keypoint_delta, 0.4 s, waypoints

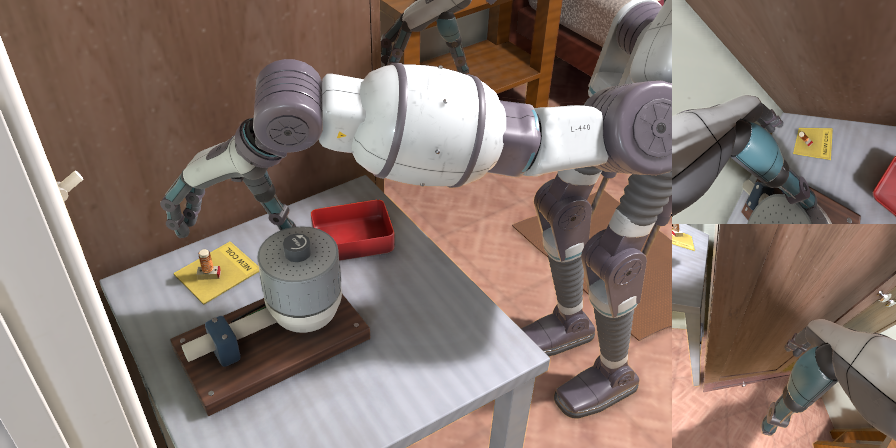R 131 775 1343, 0 100 1, -99 0 13, 119, tips 21 -14 152, 30 130 154, 6 130 155. L -189 710 818, 1 100 0, 97 -1 -25, 119, tips 36 18 151, 29 -129 154, 6 -131 154. Base. Camera 1659, -4 66 75, 100 6 0

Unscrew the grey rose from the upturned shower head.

R500500499500500499500500499t500500500i500500500 L505500427482502464513498537t481495501i500499500m500501500 B500500501
